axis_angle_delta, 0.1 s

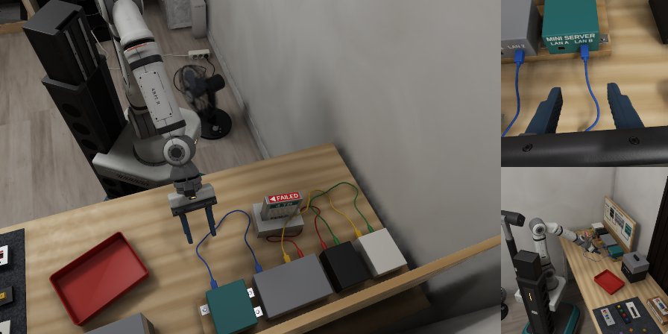R 364 -340 123, 44 -59 -68, -80 -59 0, 50. Base. Camera 499 -635 940, -7 55 -84, 96 26 9

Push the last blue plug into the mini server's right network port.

done
